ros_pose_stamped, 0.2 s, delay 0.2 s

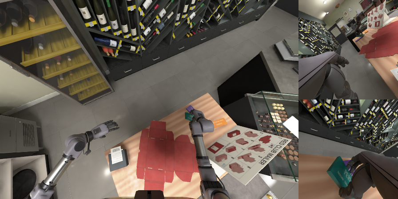R 425 -358 955, 0 0 -100, 99 -17 0, 52, tips 15 11 124, 23 80 125, 5 76 125, -12 42 56, -27 39 52. L 300 281 1027, 14 -20 -97, -56 80 -24, 96, tips 15 12 123, 26 -105 124, 5 -106 125, -16 -106 122, -40 -102 103. Base. Head 0 66. Camera 219 0 1785, 41 0 -91, 0 -100 0
right_pose: {position: {x: 0.4249, y: -0.3579, z: 0.9547}, orientation: {x: -0.764, y: -0.645, z: -0.001, w: 0.001}}
right_gripper: {position: 0.0519}
right_thumb: {thumb_x: 0.0148, thumb_y: 0.0112, thumb_z: 0.1244}
right_index: {index_x: 0.0235, index_y: 0.0798, index_z: 0.1252}
right_middle: {middle_x: 0.0050, middle_y: 0.0763, middle_z: 0.1251}
right_ring: {ring_x: -0.0117, ring_y: 0.0416, ring_z: 0.0562}
right_little: {little_x: -0.0275, little_y: 0.0390, little_z: 0.0517}
left_pose: {position: {x: 0.2996, y: 0.2806, z: 1.0269}, orientation: {x: -0.298, y: 0.947, z: -0.116, w: 0.036}}
left_gripper: {position: 0.0960}
left_thumb: {thumb_x: 0.0150, thumb_y: 0.0120, thumb_z: 0.1231}
left_index: {index_x: 0.0259, index_y: -0.1054, index_z: 0.1244}
left_middle: {middle_x: 0.0050, middle_y: -0.1062, middle_z: 0.1253}
left_ring: {ring_x: -0.0161, ring_y: -0.1063, ring_z: 0.1217}
left_little: {little_x: -0.0397, little_y: -0.1020, little_z: 0.1032}
base: {forward: 0.0000, left: 0.0000, turn_left: 0.000}
head: {pan: 0.001, tilt: 1.153}

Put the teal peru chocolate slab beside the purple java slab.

right_pose: {position: {x: 0.4416, y: -0.3777, z: 0.9564}, orientation: {x: -0.849, y: -0.529, z: 0.001, w: -0.001}}
right_gripper: {position: 0.0374}
right_thumb: {thumb_x: 0.0159, thumb_y: 0.0241, thumb_z: 0.1234}
right_index: {index_x: 0.0226, index_y: 0.0714, index_z: 0.1242}
right_middle: {middle_x: 0.0050, middle_y: 0.0725, middle_z: 0.1241}
right_ring: {ring_x: -0.0116, ring_y: 0.0426, ring_z: 0.0552}
right_little: {little_x: -0.0273, little_y: 0.0391, little_z: 0.0512}
left_pose: {position: {x: 0.2997, y: 0.2806, z: 1.0269}, orientation: {x: -0.298, y: 0.947, z: -0.116, w: 0.036}}
base: {forward: -0.0001, left: -0.0001, turn_left: 0.000}
head: {pan: -0.001, tilt: 1.153}
